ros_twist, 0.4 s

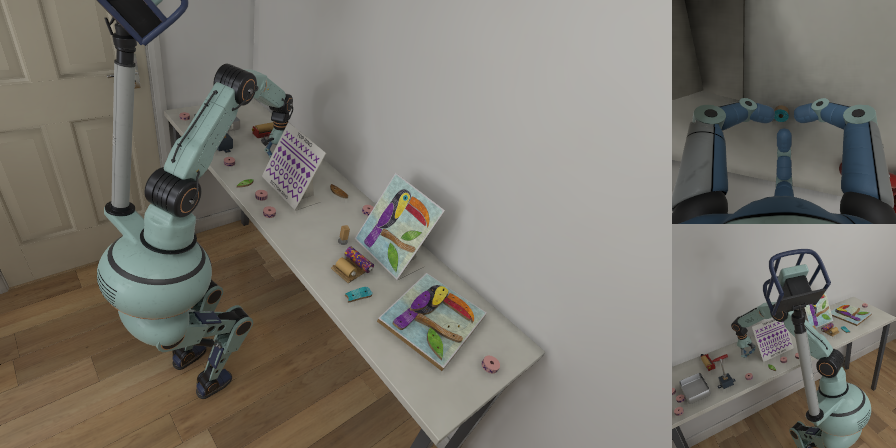R 527 155 15, 1 -9 -100, 45 89 -8, 25, tips 0 -20 133, 18 10 133, -17 10 133. Base. Camera -535 -972 981, 62 46 -63, 68 -72 15

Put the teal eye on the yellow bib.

twist: {linear: {x: 0.000, y: -0.001, z: -0.013}, angular: {x: 0.00, y: 0.00, z: 0.00}}
gripper: {position: 0.025}
thumb: {thumb_x: 0.000, thumb_y: 0.000, thumb_z: 0.000}
index: {index_x: 0.000, index_y: 0.000, index_z: 0.000}
middle: {middle_x: 0.000, middle_y: 0.000, middle_z: 0.000}
cmd_vel: {linear: {x: 0.000, y: 0.000}, angular: {z: 0.000}}
